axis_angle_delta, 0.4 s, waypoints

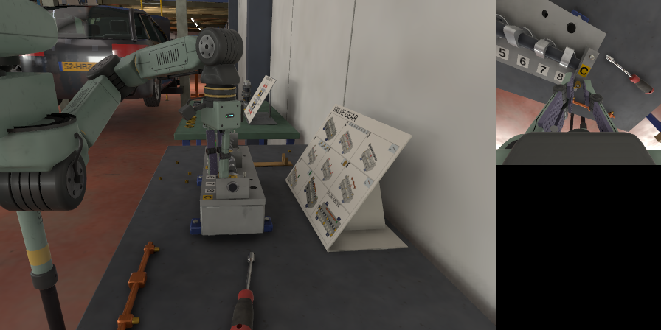R 536 108 179, 0 0 -100, 43 -90 0, 16. Base. Camera 538 -560 418, 8 94 -33, 100 -8 2

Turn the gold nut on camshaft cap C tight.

position: 0.0 0.3 0.0; rotation: 0.00 0.00 1.00 51.7
base: 0.0 0.0 0.0
